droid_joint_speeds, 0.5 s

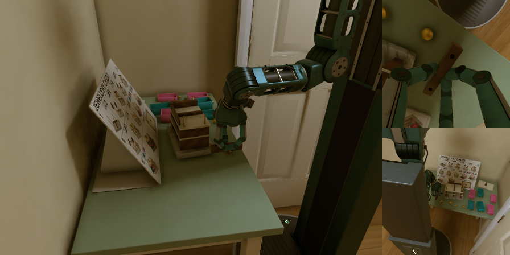R joints -9 -8 101 -40 -100 -83, 328 -31 867, 0 0 -100, 4 100 0, 7, tips 0 -23 154, 6 3 147, -6 3 148. Torso joints 827. Base. Camera 592 627 1331, -19 -85 -49, -97 23 -1

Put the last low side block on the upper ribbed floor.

[0.23, 0.29, 0.35, -0.13, -0.29, -0.69, 0.88, 0.000, 0.002, -0.002, 0.006, -0.002, 0.002, -0.006, -0.002, 0.004, 0.000, 0.000, 0.000, 0.000]
